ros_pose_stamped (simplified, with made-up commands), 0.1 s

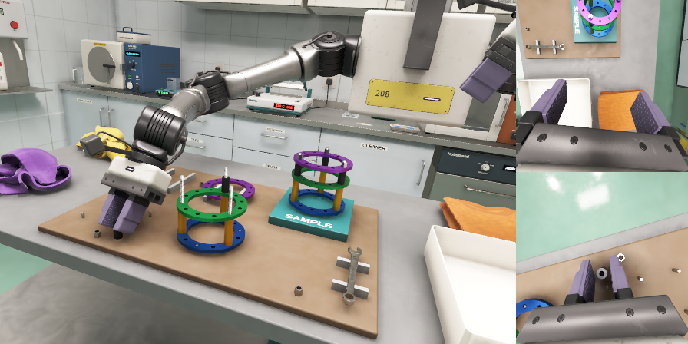R 683 -443 39, 61 -6 -79, -11 -99 0, 25. L 435 64 295, -7 -45 -89, -98 19 -1, 94. Camera 1055 -87 317, -89 -29 -34, -34 94 8
right_pose: {position: {x: 0.6831, y: -0.4434, z: 0.0390}, orientation: {x: 0.945, y: -0.051, z: 0.323, w: 0.016}}
right_gripper: {position: 0.0249}
left_pose: {position: {x: 0.4349, y: 0.0645, z: 0.2955}, orientation: {x: 0.619, y: -0.750, z: 0.153, w: 0.174}}
left_gripper: {position: 0.0940}

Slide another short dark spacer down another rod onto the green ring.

right_pose: {position: {x: 0.6831, y: -0.4434, z: 0.0391}, orientation: {x: 0.945, y: -0.051, z: 0.323, w: 0.017}}
right_gripper: {position: 0.0214}
